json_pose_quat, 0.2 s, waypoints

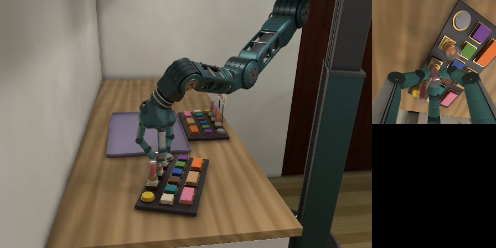R 387 515 86, 0 1 -100, -100 -9 0, 16, tips 0 -16 151, 15 9 151, -15 8 151. Base. Camera 90 1280 510, 25 -89 -37, -96 -28 2
{"arm": {"position": [0.387, 0.515, 0.086], "rotation": [0.004, -0.739, 0.674, 0.001], "gripper": 0.016, "thumb": [0.000, -0.016, 0.151], "index": [0.015, 0.009, 0.151], "middle": [-0.015, 0.008, 0.151]}, "base": [0.000, 0.000, 0.000]}

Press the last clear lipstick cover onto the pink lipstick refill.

{"arm": {"position": [0.387, 0.515, 0.070], "rotation": [0.002, -0.735, 0.678, 0.000], "gripper": 0.027, "thumb": [0.000, 0.015, 0.131], "index": [-0.022, -0.013, 0.119], "middle": [0.022, -0.013, 0.119]}}
